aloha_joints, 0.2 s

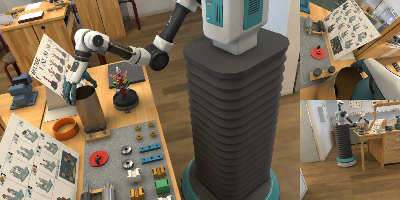R joints 34 7 99 19 -97 -14, 567 -231 1027, 1 0 -100, 93 36 1, 96, tips 15 -18 120, 21 107 123, 4 108 124, -13 109 120, -28 107 100. Torso joints 413. Base. Camera 746 743 1657, -34 -72 -60, -83 53 -16
[0.595, 0.122, 1.726, 0.338, -1.686, -0.251, 1.00, 0.015, -0.018, 0.120, 0.021, 0.107, 0.123, 0.004, 0.108, 0.124, -0.013, 0.109, 0.120, -0.028, 0.107, 0.100, 0.413, 0.000, 0.000, 0.000]

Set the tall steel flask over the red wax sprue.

[0.596, 0.122, 1.726, 0.338, -1.686, -0.251, 0.87, 0.015, -0.008, 0.124, 0.021, 0.097, 0.125, 0.004, 0.098, 0.125, -0.013, 0.099, 0.122, -0.027, 0.098, 0.105, 0.413, 0.000, 0.000, 0.000]
